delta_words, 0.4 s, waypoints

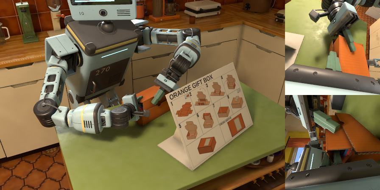R -24 660 1064, 39 16 91, 20 95 -25, 8. L 40 660 1042, -59 71 -38, -58 -5 81, 0. Base. Camera 762, -1 51 86, 100 2 0

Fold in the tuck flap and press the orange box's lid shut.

R right 1 down 2 near 2 cw 1 close 3 L right 9 up 21 away 1 tipaway 0 open 1 B500500500
